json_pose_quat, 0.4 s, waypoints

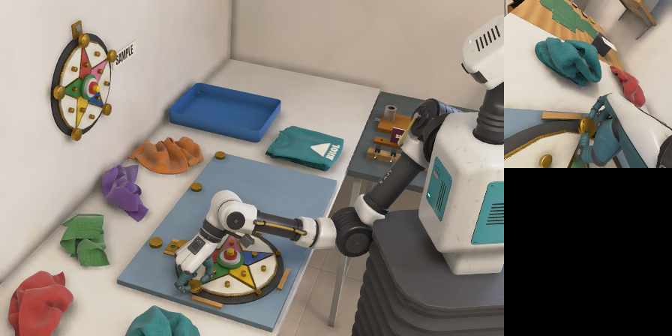R 563 -152 835, 1 0 -100, 84 54 1, 18, tips 18 23 107, 18 69 108, 6 45 63, -10 43 56, -22 42 51. Base. Camera 621 958 1938, -14 -82 -55, -99 13 5
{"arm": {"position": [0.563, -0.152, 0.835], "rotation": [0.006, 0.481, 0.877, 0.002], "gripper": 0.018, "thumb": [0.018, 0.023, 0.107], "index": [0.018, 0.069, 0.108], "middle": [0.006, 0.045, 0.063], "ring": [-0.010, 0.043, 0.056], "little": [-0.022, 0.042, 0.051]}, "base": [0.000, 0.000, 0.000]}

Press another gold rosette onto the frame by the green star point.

{"arm": {"position": [0.561, -0.152, 0.826], "rotation": [0.000, 0.482, 0.876, 0.000], "gripper": 0.003, "thumb": [0.019, 0.040, 0.100], "index": [0.021, 0.050, 0.100], "middle": [0.007, 0.045, 0.062], "ring": [-0.011, 0.042, 0.056]}, "base": [0.000, 0.001, 0.000]}
